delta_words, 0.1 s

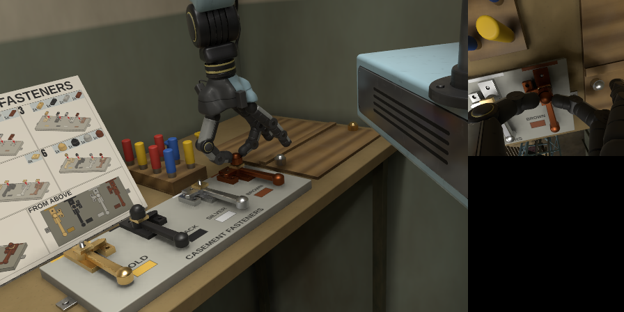R -33 338 885, 5 100 4, 83 -7 56, 18, tips 0 -22 158, 30 112 167, 0 19 160, -30 112 167. Base. Camera 401, -4 35 93, 99 11 0

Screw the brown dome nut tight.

R down 1 cw 28 tipright 1 close 15t500506497i500492505m500489495r500492505 B500500500
